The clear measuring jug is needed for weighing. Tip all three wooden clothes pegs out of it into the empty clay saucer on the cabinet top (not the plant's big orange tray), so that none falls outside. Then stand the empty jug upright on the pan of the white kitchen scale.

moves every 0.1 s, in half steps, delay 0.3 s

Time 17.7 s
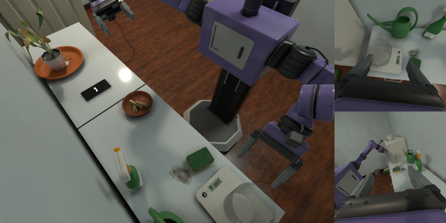C558 R455589397558515420419513443094e472603505 L554623279457577453438513577094e655612314

done
